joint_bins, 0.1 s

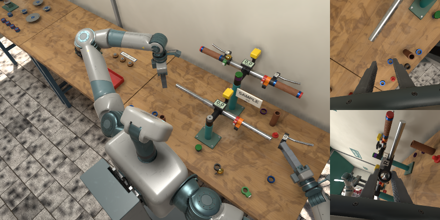R joints 73 76 -104 103 26 47 -59, 570 -284 184, 39 92 8, 23 -2 -97, 33. L joints 132 66 -115 129 -69 91 22, 429 344 258, 1 0 -100, -61 -79 0, 44. Torso joints 713. Base. Camera -110 -372 1279, 34 47 -82, 73 -68 -9

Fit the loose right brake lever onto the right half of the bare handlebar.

122 127 131 132 138 124 119 1 128 128 128 128 128 128 128 87 128 128 128 128
